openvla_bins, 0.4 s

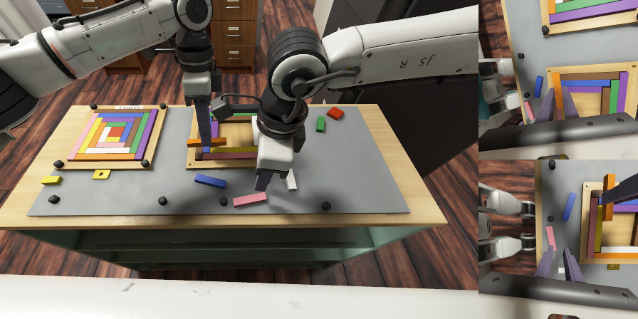R 47 42 441, -6 57 82, 11 -81 57, 26. L -81 -53 503, 0 74 67, -9 -67 74, 18. Base. Head 2 55. Camera 462, 0 -58 -82

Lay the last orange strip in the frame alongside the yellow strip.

141 143 113 130 106 79 52 175 118 151 111 136 134 0 128 128 128 128 128
